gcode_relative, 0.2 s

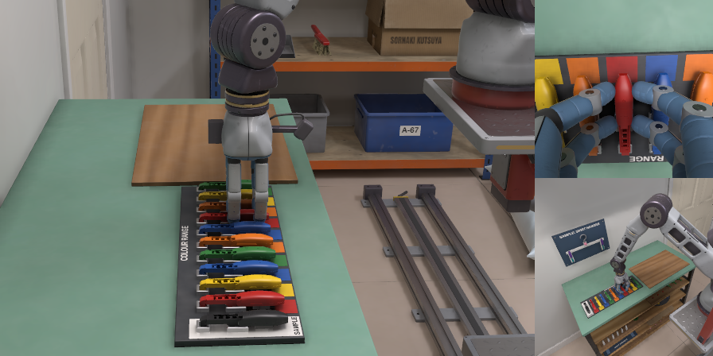R 731 283 30, 0 0 -100, 1 100 0, 14, tips 19 -15 146, 18 15 146, -18 15 146, -18 -14 146. Base. Camera 797 1325 511, -8 -92 -38, -100 8 2

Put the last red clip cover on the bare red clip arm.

G91 G1 X0.0 Y0.0 Z0.0 A0.0 B0.0 C0.0 S14.9
M100 (thumb) 0.0 -4.7 1.4
M100 (index) 0.0 6.4 1.9
M100 (middle) 0.0 5.5 1.3
M100 (ring) 0.0 -6.1 1.8
